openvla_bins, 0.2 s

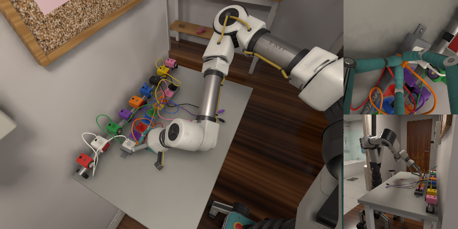R -128 120 739, -56 22 80, -68 -68 -28, 4, tips 0 -4 196, 10 2 198, -11 3 198. Base. Camera 681, -4 -62 -79

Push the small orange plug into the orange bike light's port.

126 127 129 128 128 128 0 128 129 128 128 128 128 129 128 128 128 128 128
